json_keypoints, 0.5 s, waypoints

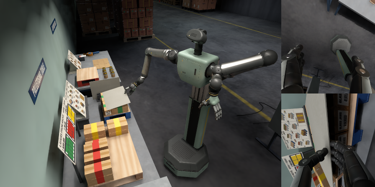R 381 -676 215, 76 -28 -59, -55 21 -81, 0, tips 0 -8 143, 23 6 147, 0 6 147, -23 7 146. L 332 353 551, 0 0 -100, 0 -100 0, 126, tips 0 76 145, 23 -74 147, 0 -74 147, -23 -74 147. Base. Camera 1293 845 1364, -50 -67 -55, -79 61 -3
{"right": {"points": [290.1, -641.6, 285.3, 386.6, -677.7, 223.1, 375.7, -673.4, 206.9], "thumb": [0.0, -8.2, 143.4], "index": [23.0, 6.3, 146.8], "middle": [0.0, 6.4, 147.1], "ring": [-23.0, 7.1, 146.3]}, "left": {"points": [332.0, 353.4, 671.1, 331.8, 280.2, 551.2, 331.8, 426.3, 551.1], "thumb": [0.0, 75.7, 144.9], "index": [23.0, -74.1, 146.5], "middle": [0.0, -74.1, 146.5], "ring": [-23.0, -74.1, 146.5]}, "base": [0.0, 0.0, 0.000]}

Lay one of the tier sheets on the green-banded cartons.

{"right": {"points": [285.6, -640.0, 248.8, 382.3, -675.6, 186.4, 371.4, -671.4, 170.3], "thumb": [0.0, 13.4, 131.6], "index": [23.0, -7.2, 140.4], "middle": [0.0, -9.3, 139.4], "ring": [-23.0, -5.1, 140.8]}, "left": {"points": [332.3, 352.9, 671.2, 332.1, 279.7, 551.2, 332.1, 425.8, 551.1]}, "base": [0.3, -0.2, 0.000]}
